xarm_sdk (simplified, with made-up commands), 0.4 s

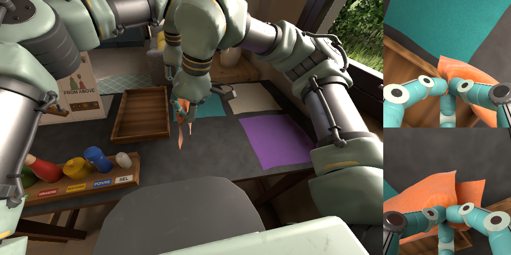R 401 -53 194, 11 13 -99, -49 87 6, 1, tips 0 -8 144, 7 2 143, -9 4 144. L 604 -55 195, 23 -4 -97, -50 -86 -8, 2, tips 0 10 144, 7 -4 144, -8 -4 144. Base. Head -10 48. Camera 104 -15 477, 65 -12 -75, -17 -98 0
right.set_servo_cartesian([400.8, -53.3, 193.9, 176.6, 9.0, -151.4])
right.set_gripper_position(7)
right.move_thumb(0.0, -8.5, 144.4)
right.move_index(6.8, 2.5, 143.5)
right.move_middle(-9.0, 4.0, 144.4)
left.set_servo_cartesian([603.5, -54.5, 195.2, -175.1, -12.8, -31.1])
left.set_gripper_position(13)
left.move_thumb(0.0, 9.7, 144.1)
left.move_index(7.2, -4.0, 143.7)
left.move_middle(-8.5, -4.0, 143.6)
base.move(0.0, 0.0, 0.0)
head.move(-10.0, 48.1)

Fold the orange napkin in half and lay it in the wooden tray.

right.set_servo_cartesian([437.2, -6.0, 202.3, 174.7, 13.2, -152.2])
right.set_gripper_position(0)
right.move_thumb(0.0, -5.2, 142.9)
right.move_index(1.7, 0.8, 140.7)
right.move_middle(-1.1, 0.2, 140.2)
left.set_servo_cartesian([640.7, -8.5, 202.9, -172.5, -19.1, -31.5])
left.set_gripper_position(0)
left.move_thumb(0.0, 5.8, 142.2)
left.move_index(1.5, -1.1, 140.7)
left.move_middle(-2.6, -1.3, 140.5)
base.move(0.0, 0.1, 0.0)
head.move(-10.1, 48.1)
